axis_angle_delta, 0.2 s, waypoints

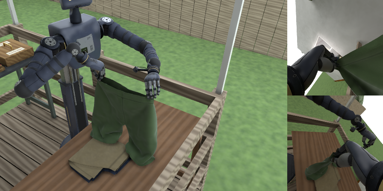R 398 -155 436, -4 7 -100, 61 79 3, 0, tips 16 42 124, 21 52 126, 5 48 126, -12 47 122, -28 49 109. L 729 -114 436, 49 -50 -71, -28 68 -68, 0, tips 15 -39 125, 21 -51 126, 5 -48 126, -12 -47 122, -28 -49 109. Base. Camera 1376 -970 1224, -51 63 -59, 77 63 2

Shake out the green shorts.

right position: -0.3 2.0 -1.8; rotation: -0.96 0.10 0.25 2.2; thumb: 0.5 4.1 -2.5; index: -0.3 -2.7 -1.4; middle: 0.1 -1.4 -0.8; ring: 0.0 0.0 0.0; little: 0.0 0.0 0.0
left position: -0.3 2.0 -1.8; rotation: 0.87 0.15 -0.47 1.2; thumb: 0.6 -4.4 -2.6; index: -0.3 2.6 -1.4; middle: 0.1 1.4 -0.8; ring: 0.0 0.0 0.0; little: 0.0 0.0 0.0
base: 0.0 0.0 0.0
